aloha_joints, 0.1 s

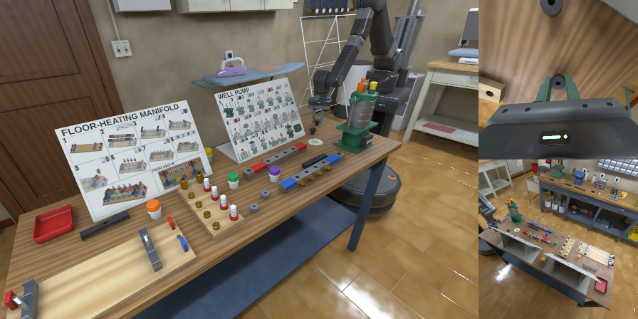R joints 10 55 89 1 36 -30, 541 -146 810, 0 1 -100, 33 -94 -1, 27. Torso joints 486. Base. Camera 1655 383 1297, -59 -61 -52, -70 71 -4
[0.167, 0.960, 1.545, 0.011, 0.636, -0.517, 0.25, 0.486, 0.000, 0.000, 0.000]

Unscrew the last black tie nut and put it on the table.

[0.164, 0.968, 1.547, 0.000, 0.626, -0.508, 0.00, 0.486, 0.000, 0.000, 0.000]
